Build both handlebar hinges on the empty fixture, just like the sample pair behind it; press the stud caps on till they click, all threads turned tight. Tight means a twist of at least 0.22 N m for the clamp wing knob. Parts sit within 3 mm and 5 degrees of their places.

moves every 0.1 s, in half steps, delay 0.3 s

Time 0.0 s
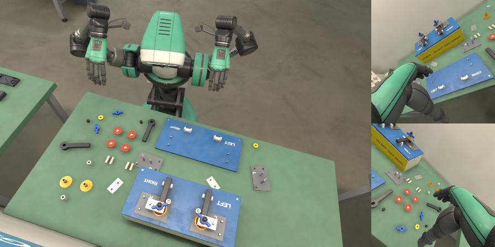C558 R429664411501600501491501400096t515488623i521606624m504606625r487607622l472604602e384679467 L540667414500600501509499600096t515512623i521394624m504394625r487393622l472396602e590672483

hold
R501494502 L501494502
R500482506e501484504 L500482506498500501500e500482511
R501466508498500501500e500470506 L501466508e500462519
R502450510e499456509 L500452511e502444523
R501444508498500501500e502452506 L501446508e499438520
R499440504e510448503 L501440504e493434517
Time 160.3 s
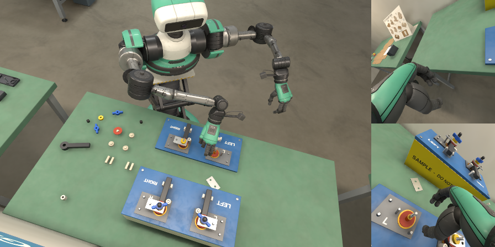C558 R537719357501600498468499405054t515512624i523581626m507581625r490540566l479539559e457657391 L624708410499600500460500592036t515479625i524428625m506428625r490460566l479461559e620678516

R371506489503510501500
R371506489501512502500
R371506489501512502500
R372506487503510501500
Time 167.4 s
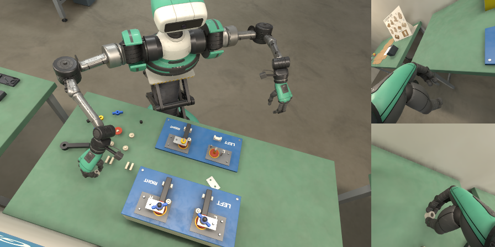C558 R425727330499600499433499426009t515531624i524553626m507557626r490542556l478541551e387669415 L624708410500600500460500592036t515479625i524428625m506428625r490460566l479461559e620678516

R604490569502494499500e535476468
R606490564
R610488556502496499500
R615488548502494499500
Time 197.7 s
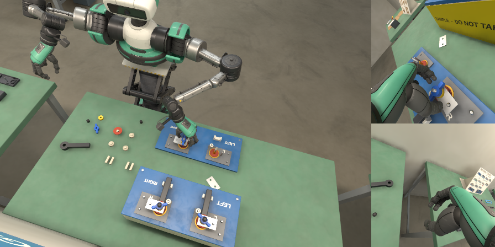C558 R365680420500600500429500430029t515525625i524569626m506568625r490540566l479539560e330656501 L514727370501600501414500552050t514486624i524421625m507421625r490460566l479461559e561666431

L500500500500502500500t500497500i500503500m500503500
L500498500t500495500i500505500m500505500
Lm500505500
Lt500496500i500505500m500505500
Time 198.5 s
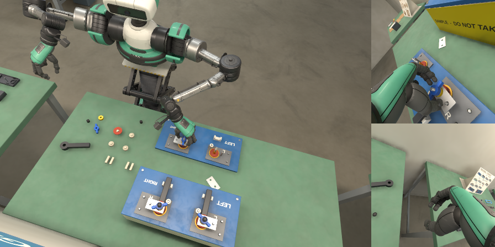C558 R365680420500600500429500430029t515525625i524569626m506568625r490540566l479539560e330656501 L514726369501600501415500552038t515480624i524427625m507427625r490460566l479461559e561666431

L500500500500504500500t500496500i500504500m500505500
L500500500500524500500t500496500i500504500m500505500
L500498500500548500500t500496500i500504500m500505500
L501498502498562501500t500496500i500504500m499500500
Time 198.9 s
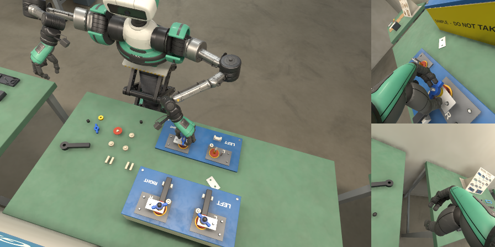C558 R365680420500600500429500430029t515525625i524569626m506568625r490540566l479539560e330656501 L514726369501600501415500553029t515477624i524432625m507434625r490460566l479461559e561666431

L501498502498566501500t500496500i500499500m500499500
L501498502500568500500t500501500i500501500m500501500
L500498500500568500500t500491498i499507498m500507498r500500499
L500500500500566500500t501480493i498514496m499512495r500500497l500500497
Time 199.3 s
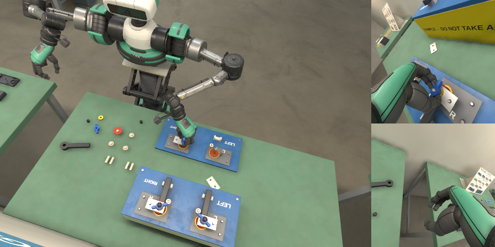C558 R365680420500600500429500430029t515525625i524569626m506568625r490540566l479539560e330656501 L514726369502600501438500578022t515473624i524435626m506437625r490460566l479461559e568671440

L501500502501566502500t502477492i498514495m499511495l501500497
L501498502501566502500t502480493i499513496m500508496r500500497
L500498500498566501500t502478493i499514496m500509497r500500497l501499498
L498496501498566501500t502479493r500500497l501500498
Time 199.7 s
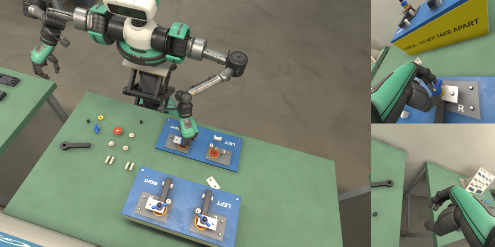C558 R365680420500600500429500430029t515525625i524569626m506568625r490540566l479539560e330656501 L514727369502600501481499598017t515470624i523435625m506441624r490460564l479461557e574676451

L498496501501568502500t502477492i498514496m500508497r500500497l500500498
L498498501501568502500t502476491i497516495m500509496r500500497l500500498
L496498501500566500500t502474489i497518494m500510495l500500498
L497498503500566500500t501473489r500499498l500499498
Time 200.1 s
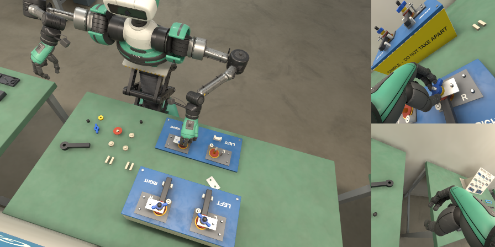C558 R365680420500600500429500430029t515525625i524569626m506568625r490540566l479539560e330656501 L514727369502600501528499596014t516469624i524436626m506443624r490460561l479460555e577679457

L497498503500568500500r500499498
L497498503500568500500l500499499
L498498505502568499500
L498498505502568499500t498473489i498519493r500499499l500499499
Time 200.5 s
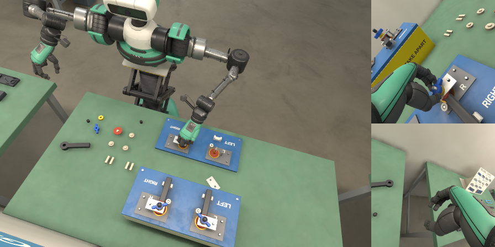C558 R365680420500600500429500430029t515525625i524569626m506568625r490540566l479539560e330656501 L514727369501600501569499572014t518468624i524436626m506443624r490460558l479460552e576678456

Re501500502 L498498505502568499500e479476454
L498498507502554499500
L498498507502538499500t496473489m499508496r499498499
L499498509504528499500t494473489m499505498
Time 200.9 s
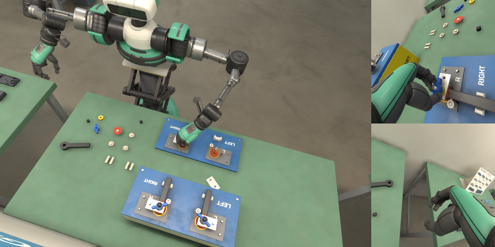C558 R365680420500600500429500430029t515525625i524569626m506568625r490540566l479539560e330656501 L514727368501600500595499533013t520468624i523435626m506444624r490459557l478459551e573675448

L499498509504526499500
L501498508501526497500
L501498502500494500500t492474489i498519494m500503498
hold
